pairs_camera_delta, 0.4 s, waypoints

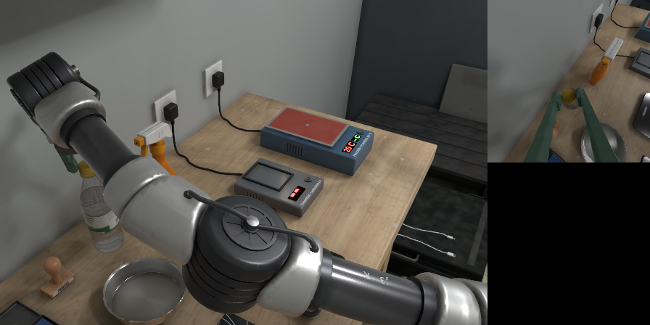R -290 -1 889, -10 38 92, 97 -15 17, 30. Camera 1623, 1 -82 -58

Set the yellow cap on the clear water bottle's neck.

position x=+6 y=-6 z=+14 rotation rx=-2.1 ry=+3.7 rz=+3.9 grip=+26
